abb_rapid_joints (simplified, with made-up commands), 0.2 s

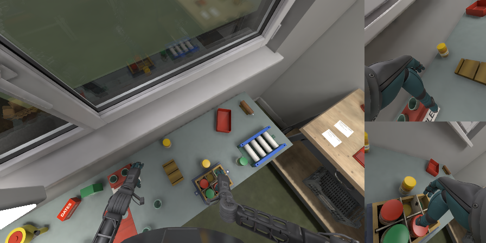R joints -20 51 -63 117 -38 -68 105, 170 -210 912, -1 0 -100, 97 -25 -1, 70, tips 14 4 124, 24 89 125, 6 89 125, -10 41 62. L joints -57 12 -4 125 -9 -32 20, 202 241 953, 0 0 -100, -100 0 0, 96, tips 15 12 123, 21 -106 124, 4 -106 125, -13 -107 122. Torso joints 636. Base. Head 0 69. Camera 216 0 1774, 36 0 -93, 0 -100 0
T_ROB_R: MoveAbsJ [-19.5,51.3,-63.5,117.3,-38.1,-67.7,104.6], v10, fine, tool0;
T_ROB_R: g_MoveTo 70.5;
T_ROB_R: Set_thumb [14.4,3.7,124.3];
T_ROB_R: Set_index [24.0,89.2,125.2];
T_ROB_R: Set_middle [6.2,89.1,125.4];
T_ROB_R: Set_ring [-10.4,41.4,61.8];
T_ROB_L: MoveAbsJ [-57.2,12.1,-4.0,125.4,-9.3,-31.6,19.7], v10, fine, tool0;
T_ROB_L: g_MoveTo 96.0;
T_ROB_L: Set_thumb [15.0,12.0,123.1];
T_ROB_L: Set_index [21.1,-105.7,124.2];
T_ROB_L: Set_middle [4.0,-106.2,125.3];
T_ROB_L: Set_ring [-12.6,-106.9,121.5];
Set_torso [635.5];
Set_base [0.0,0.0,0.0];
Set_head [-0.1,68.8];

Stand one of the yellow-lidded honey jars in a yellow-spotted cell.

T_ROB_R: MoveAbsJ [-13.0,47.1,-63.0,115.3,-31.9,-68.4,98.8], v300, fine, tool0;
T_ROB_R: g_MoveTo 70.2;
T_ROB_R: Set_thumb [14.6,4.1,124.3];
T_ROB_R: Set_index [24.0,89.1,125.3];
T_ROB_R: Set_middle [6.1,89.5,125.2];
T_ROB_R: Set_ring [-10.4,40.4,65.8];
T_ROB_L: MoveAbsJ [-57.1,12.0,-4.0,125.2,-9.3,-31.5,19.7], v10, fine, tool0;
Set_torso [636.5];
